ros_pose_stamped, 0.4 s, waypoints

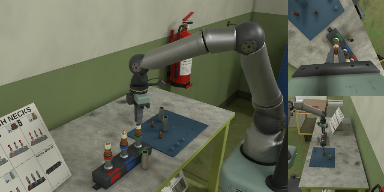R 439 308 994, 0 0 -100, -85 52 0, 12. Base. Camera -137 1035 1525, 55 -72 -42, -79 -61 2
pose: {position: {x: 0.4394, y: 0.3081, z: 0.9944}, orientation: {x: -0.488, y: 0.873, z: 0.001, w: 0.001}}
gripper: {position: 0.0122}
base: {forward: 0.0000, left: 0.0000, turn_left: 0.000}

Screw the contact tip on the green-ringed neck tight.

pose: {position: {x: 0.4392, y: 0.3079, z: 0.9936}, orientation: {x: -0.489, y: 0.872, z: 0.000, w: 0.000}}
gripper: {position: 0.0272}
base: {forward: 0.0000, left: -0.0006, turn_left: 0.000}
